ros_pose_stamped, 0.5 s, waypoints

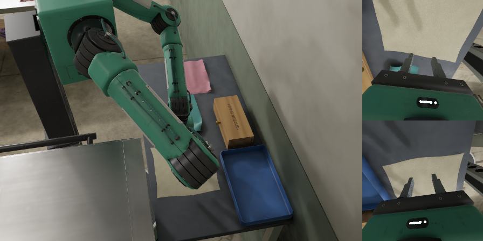R 307 -373 920, 0 0 -100, -98 18 0, 49. L 343 -187 917, 1 1 -100, -98 19 -1, 49. Base. Camera 25 -1081 2126, 23 62 -75, 94 -35 0
right_pose: {position: {x: 0.3074, y: -0.3733, z: 0.9204}, orientation: {x: 0.642, y: -0.767, z: 0.002, w: 0.001}}
right_gripper: {position: 0.0488}
left_pose: {position: {x: 0.3433, y: -0.1873, z: 0.9167}, orientation: {x: -0.636, y: 0.772, z: 0.001, w: 0.005}}
left_gripper: {position: 0.0490}
base: {forward: 0.0000, left: 0.0000, turn_left: 0.000}

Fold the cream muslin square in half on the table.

right_pose: {position: {x: 0.3074, y: -0.3734, z: 0.8772}, orientation: {x: 0.644, y: -0.765, z: 0.001, w: 0.001}}
left_pose: {position: {x: 0.3425, y: -0.1879, z: 0.8734}, orientation: {x: -0.636, y: 0.772, z: 0.000, w: 0.005}}
